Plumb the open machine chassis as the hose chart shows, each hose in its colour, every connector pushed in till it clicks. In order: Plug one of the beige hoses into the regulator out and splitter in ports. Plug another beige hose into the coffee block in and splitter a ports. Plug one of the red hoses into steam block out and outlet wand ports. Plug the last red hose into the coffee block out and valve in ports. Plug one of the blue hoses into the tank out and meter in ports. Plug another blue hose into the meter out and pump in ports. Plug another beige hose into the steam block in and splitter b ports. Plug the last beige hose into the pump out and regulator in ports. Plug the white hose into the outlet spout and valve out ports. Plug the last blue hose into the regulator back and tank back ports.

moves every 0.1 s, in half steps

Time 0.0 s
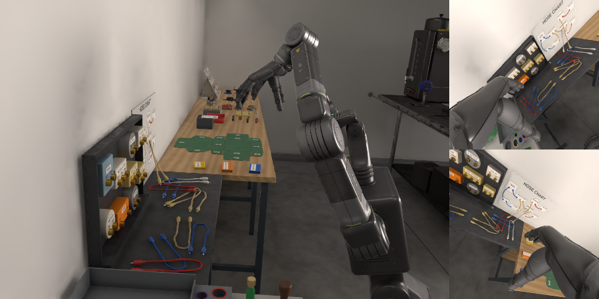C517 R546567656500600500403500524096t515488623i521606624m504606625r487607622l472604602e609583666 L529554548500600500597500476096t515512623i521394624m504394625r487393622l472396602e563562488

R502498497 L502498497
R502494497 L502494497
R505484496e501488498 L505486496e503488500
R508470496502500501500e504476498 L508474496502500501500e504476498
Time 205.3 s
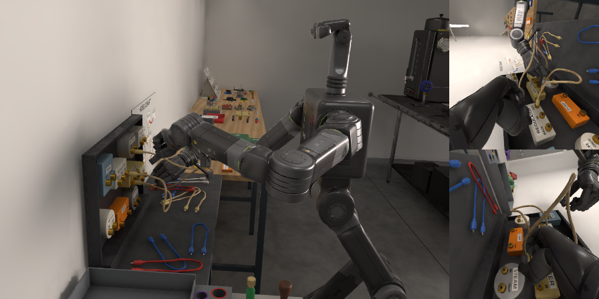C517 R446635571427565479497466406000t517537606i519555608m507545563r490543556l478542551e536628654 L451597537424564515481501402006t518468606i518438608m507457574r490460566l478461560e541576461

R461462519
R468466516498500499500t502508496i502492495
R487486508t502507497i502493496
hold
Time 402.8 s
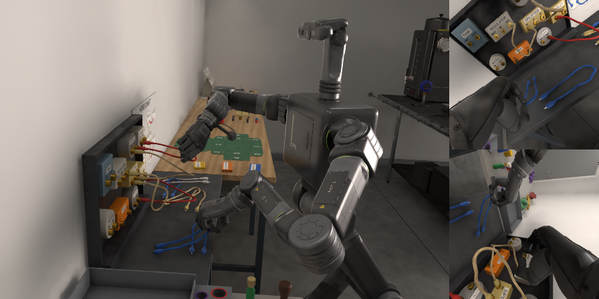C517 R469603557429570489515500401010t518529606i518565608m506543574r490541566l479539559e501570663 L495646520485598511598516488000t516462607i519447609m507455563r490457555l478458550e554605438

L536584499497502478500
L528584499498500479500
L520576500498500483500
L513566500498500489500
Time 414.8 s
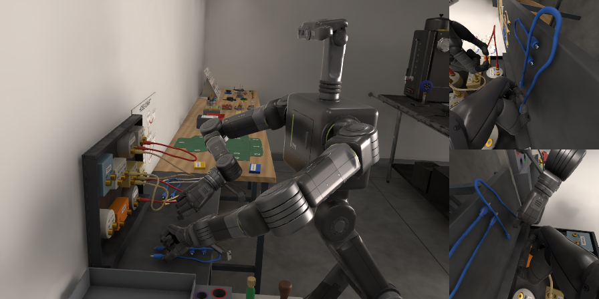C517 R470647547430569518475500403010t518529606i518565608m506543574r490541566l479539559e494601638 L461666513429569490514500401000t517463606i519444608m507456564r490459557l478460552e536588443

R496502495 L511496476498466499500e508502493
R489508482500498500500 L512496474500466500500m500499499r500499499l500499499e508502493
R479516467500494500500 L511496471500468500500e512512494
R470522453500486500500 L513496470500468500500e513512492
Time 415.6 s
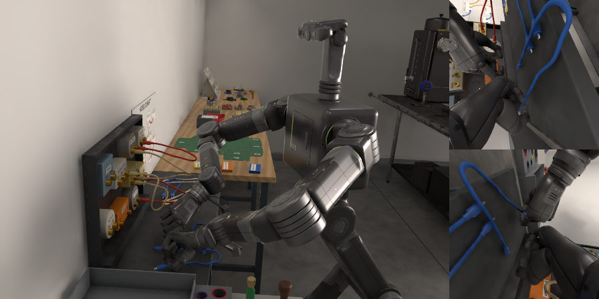C517 R460657532429570506492500400010t518529606i518565608m506543574r490541566l479539559e491602630 L466665501437570466548500412000t517463606i519444608m507455563r490457556l478458551e542590439

R488526486
R495512496499498502500 L502498501
hold
hold
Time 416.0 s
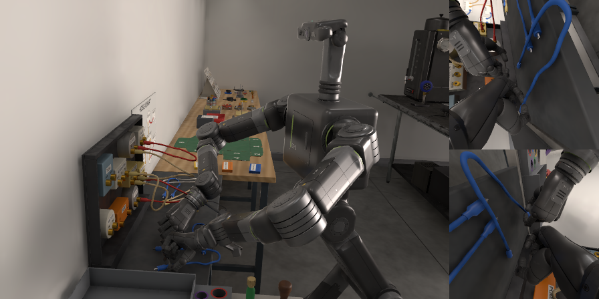C517 R459660531428570505493500400010t518529606i518565608m506543574r490541566l479539559e491603628 L466666501437570466548500412000t517463606i519444608m507455563r490457556l478458551e542590438

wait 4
L502496504
hold
hold
hold
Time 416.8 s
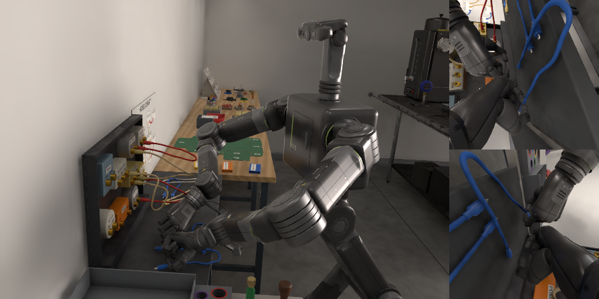C517 R459660531428570505493500400010t518529606i518565608m506543574r490541566l479539559e491603628 L466665501437570465548500412000t517463606i519444608m507455563r490457556l478458551e542590439

R501518496500506500500
R500538493500514500500
R501544496500518500500
R501536498500518500500
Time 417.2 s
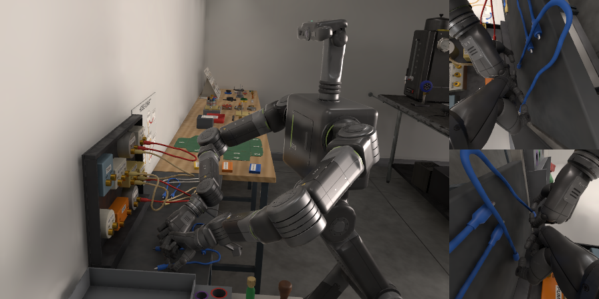C517 R458666530429570510486500401010t518529606i518565608m506543574r490541566l479539559e493608625 L466665501437570466548500412000t517463606i519444608m507455563r490457556l478458551e542590439

R502528501500516500500
R502524501500512500500 L502498501
R502518501
R502512501
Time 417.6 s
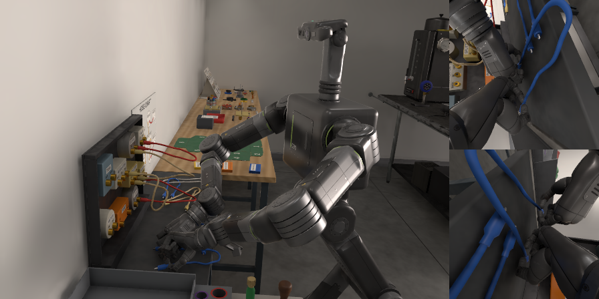C517 R458671530430570517477500403010t517529606i518565607m506543574r490541566l479539559e495613621 L466665501437570466548500412000t517463606i519444608m507455563r490457556l478458551e542590439

R502510501
R502510501500500500500
Ri500500501
hold
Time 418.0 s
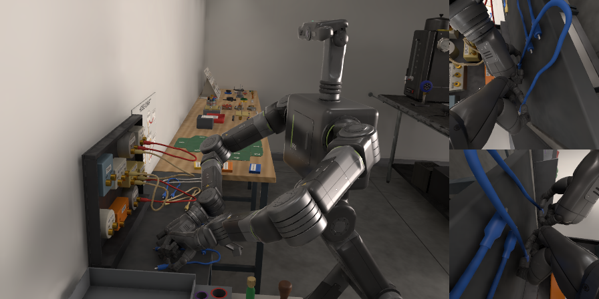C517 R458671530430569516477499403009t516530606i518564607m506543574r490541566l479539559e496614621 L466665501437570466548500412000t517463606i519444608m507455563r490457556l478458551e542590439

Rt502500501
Ri500501502 Le506506499
Rt502499502 Le518524496
Le529540494
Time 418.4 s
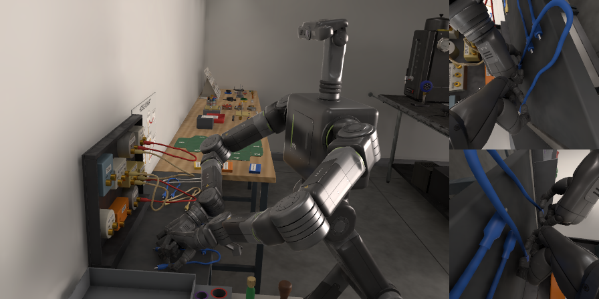C517 R458671530430569516477499403009t516530606i518564607m506543574r490541566l479539559e496613621 L466665501437570465548500412000t517463606i519444608m507455563r490457556l478458551e544592438

Le532546497
R502510504t503499501 Le533546499
Ri499502502 Le533548502
Le532548504
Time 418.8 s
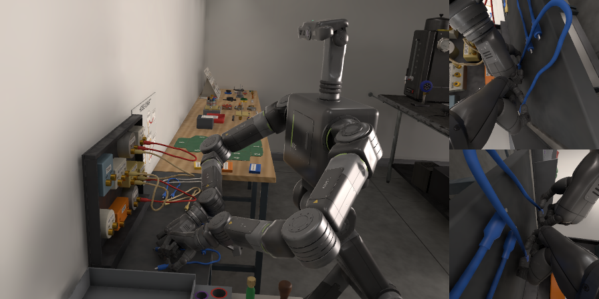C517 R458671530430569516477499403009t517530606i518564607m506543574r490541566l479539559e496613621 L466665501437570465548500412000t517463606i519444608m507455563r490457556l478458551e551602438

Le531544505
Le527540507
hold
Rt504499502
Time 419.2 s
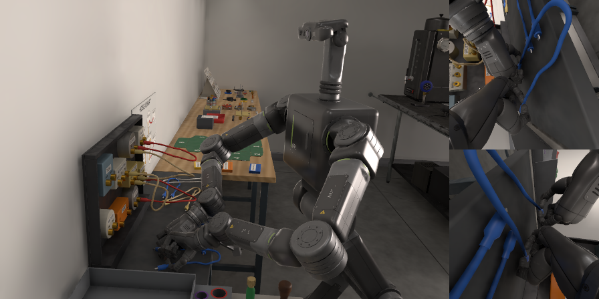C517 R458671530430569516477499403009t517530606i518564608m506543574r490541566l479539559e496613621 L466665501437570465548500412000t517463606i519444608m507455563r490457556l478458551e556609439

Ri499503502
Rt504498502
hold
Rt503501501i500499501
Rt501505500i500495500
Ri501495500
Ri501494500
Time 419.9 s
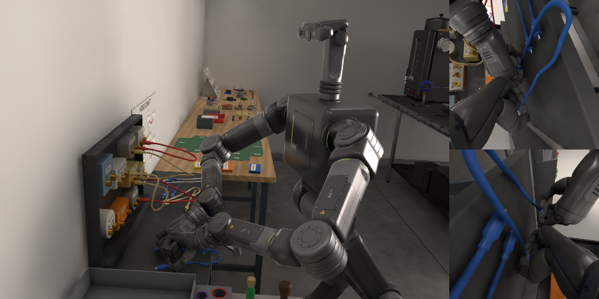C517 R458671530430569516477499403004t517533606i518562608m506543574r490541566l479539559e496613621 L466665501437570465548500412000t517463606i519444608m507455563r490457556l478458551e556609439

hold
Ri501495500
Rt501501500i501494500
Rt501502500
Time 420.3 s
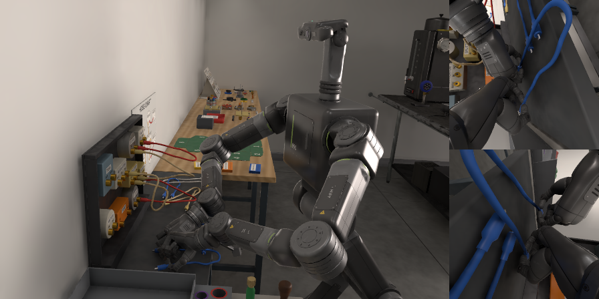C517 R458671529430569516477499403001t517535606i518559608m506543574r490541566l479539559e496614621 L466665501437570466548500412000t517463606i519444608m507455563r490457556l478458551e556609439

Rt500503500i500495500
Rt500500499i500497498r500500499
Rt501506496i502492495m500500498r500500497l500501498
Rt502512493i503487492m500500497l501500497
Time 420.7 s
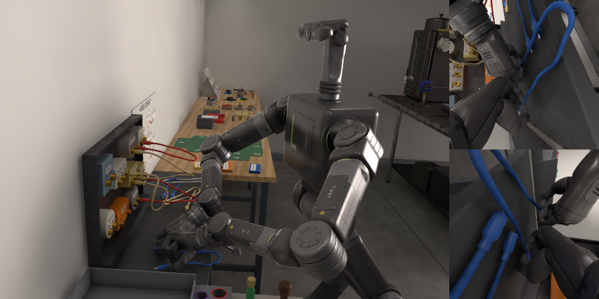C517 R458671530430569516477499403000t517538604i519555605m506543573r490541564l478539558e496614621 L466665501437570466548500412000t517463606i519444608m507455563r490457556l478458551e556609439

R504506508t502513493i502487493m500500497r500500497l501501497 L500496503
R502484507i502489495m500500497r500500497l501501498e492484501 L500478503
R499454504i502490496m500500497r500500497l500500498 L499454502500502500500
R493420502502498501500t501509495i501491496m500500497r500500497l500500498 L493428502500508500500
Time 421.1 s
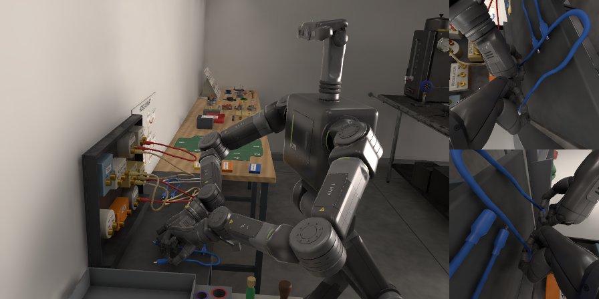C517 R458666530430570516477500403000t518541604i520551605m506543569r490541561l479540555e494611622 L465660501437570466547500412000t517463606i519444608m507455563r490457556l478458551e555607438

R495402504502494501500t501506497i501494498m500500497r500500497l500500498 L489410502500516500500
R491394506500492500500t501504498i501496499m500500497l500501498e472436521 L482400504500524500500
R487394508500492500500m500500497r500501497l500501498e473430523 L476398505500530500500
R482394507500490500500m500500497l500501498 L468400506500534500500t502491495i502509495
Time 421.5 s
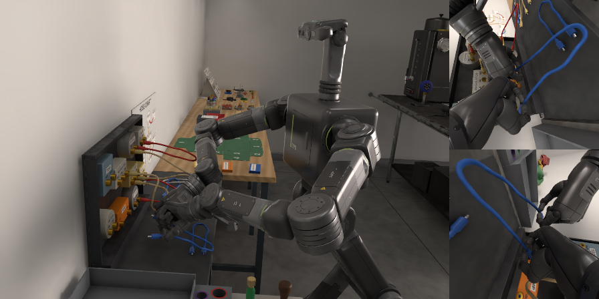C517 R456647531429569513482500402000t518540605i520551606m506543565r490541558l479541553e489599626 L462642502432570476533500406000t517463606i518444608m507455563r490457556l478458551e551591433

R482398507501488498500t501505498m500501498 L464406505500534500500t501489494i502510494
R482406507501490498500r499501499l500501499 L462416507501530498500t502487493i503512493
R484418508500492500500i500495498m500501499 L464424505500526500500t501489494i502511494e470410513
R484424508500492500500r499501499e492446517 L465430504500522500500t501492496i502508496m500500499e480454513
